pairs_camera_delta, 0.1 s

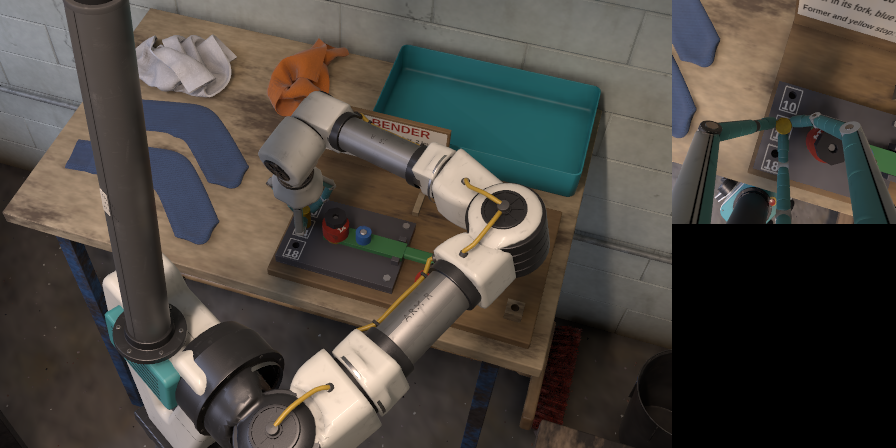R -57 -19 1581, 4 30 95, 85 50 -19, 17, tips 0 -17 198, 15 7 199, -10 5 198. Camera 1330, -1 -60 -80

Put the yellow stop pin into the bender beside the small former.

position x=+1 y=+0 z=+0 rotation rx=-0.1 ry=+0.0 rz=+0.0 grip=-13 thumb thumb_x=+0 thumb_y=+1 thumb_z=+0 index index_x=+0 index_y=+0 index_z=+1 middle middle_x=+1 middle_y=+0 middle_z=+0
